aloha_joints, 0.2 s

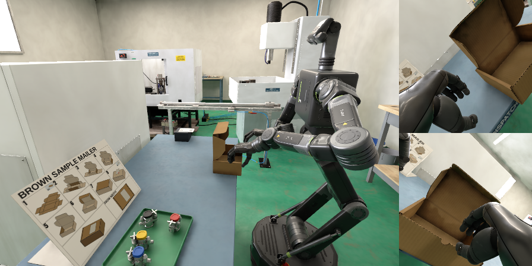R joints 15 16 -80 122 -55 -93 73, 323 8 928, 59 -2 -81, 81 -3 59, 21, tips 15 29 124, 21 65 125, 4 65 125, -13 66 121, -28 67 109. L joints 25 73 -58 131 14 -39 58, 379 225 929, 25 -11 -96, -89 37 -27, 40, tips 15 -20 125, 21 -74 125, 4 -75 125, -13 -74 122, -27 -79 109. Torso joints 377. Base. Camera 385 1133 1409, 18 -92 -34, -98 -19 -2
[0.441, 1.275, -1.004, 2.287, 0.240, -0.685, 1.016, 0.41, 0.015, -0.020, 0.125, 0.021, -0.074, 0.125, 0.004, -0.075, 0.125, -0.013, -0.074, 0.122, -0.027, -0.079, 0.109, 0.265, 0.283, -1.402, 2.130, -0.957, -1.623, 1.268, 0.21, 0.015, 0.029, 0.124, 0.021, 0.065, 0.125, 0.004, 0.065, 0.125, -0.013, 0.066, 0.121, -0.028, 0.067, 0.109, 0.377, 0.000, 0.000, 0.000]

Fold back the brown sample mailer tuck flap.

[0.439, 1.263, -0.974, 2.258, 0.206, -0.712, 1.068, 0.37, 0.015, -0.021, 0.125, 0.021, -0.072, 0.125, 0.004, -0.073, 0.125, -0.013, -0.071, 0.122, -0.027, -0.078, 0.109, 0.239, 0.243, -1.442, 2.007, -1.003, -1.595, 1.355, 0.22, 0.015, 0.029, 0.124, 0.022, 0.064, 0.125, 0.004, 0.065, 0.125, -0.013, 0.066, 0.121, -0.028, 0.067, 0.109, 0.377, 0.000, 0.000, 0.000]
